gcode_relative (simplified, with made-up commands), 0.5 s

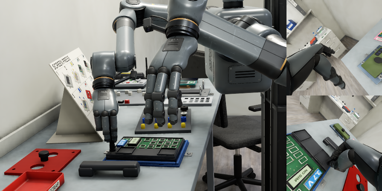R 437 208 72, 0 -2 -100, -2 100 -2, 4, tips 17 35 123, 24 56 125, 6 56 124, -13 41 58. L 283 597 248, -2 2 -100, -39 -92 -1, 96, tips 17 13 122, 29 -106 123, 6 -107 125, -18 -107 121. Base. Camera 297 1381 460, 4 -97 -23, -100 -2 -6

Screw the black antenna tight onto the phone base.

T1 G91 G1 X-0.5 Y0.0 Z0.0 A0.4 B-0.2 C-30.0 S0.0
